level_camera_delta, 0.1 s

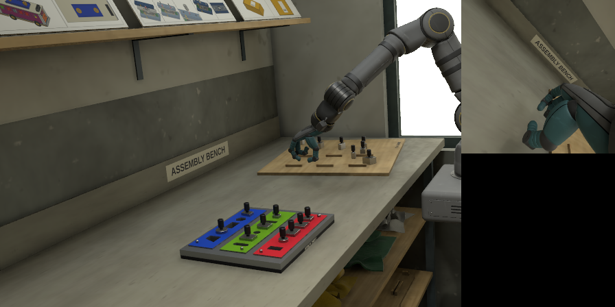R 170 362 1482, -4 100 4, -76 -5 65, 13, tips 15 21 91, 14 57 92, 5 37 62. Base. Camera 433, -2 21 98, 99 10 0

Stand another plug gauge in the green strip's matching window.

R512500585500501500501t500499500i500500500m500500499 B500500500
